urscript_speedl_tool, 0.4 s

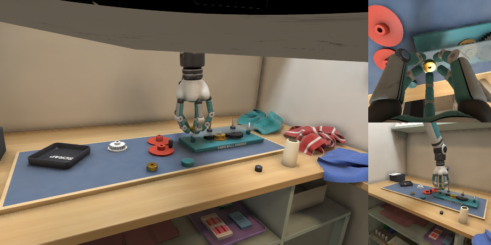R 41 210 694, 9 100 4, 82 -5 -58, 33, tips 0 -25 146, 24 -8 147, 15 20 147, -14 20 146, -23 -7 146. Camera 289, 1 27 96, 100 -5 0

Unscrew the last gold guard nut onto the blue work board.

speedl(in_tool([-0.003, -0.001, 0.003, 0.00, 0.00, -0.02]), a=5)
rq_move(214)
set_thumb([0.000, 0.010, 0.000])
set_index([-0.012, 0.002, 0.000])
set_middle([-0.007, -0.010, 0.000])
set_ring([0.007, -0.006, 0.000])
set_little([0.010, 0.003, 0.000])
